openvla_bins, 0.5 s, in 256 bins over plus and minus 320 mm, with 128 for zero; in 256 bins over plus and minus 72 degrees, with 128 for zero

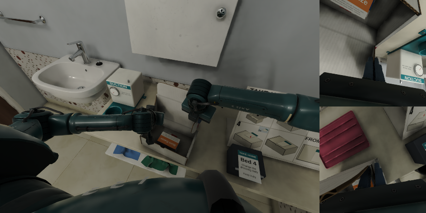R 158 53 578, 21 46 87, 80 42 -42, 11. L -24 34 630, 15 -6 99, -98 -14 14, 2. Base. Head 19 46. Camera 632, 0 -70 -72

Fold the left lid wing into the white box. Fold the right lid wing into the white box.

129 129 127 128 130 129 3 127 128 128 128 131 131 0 128 128 128 128 128
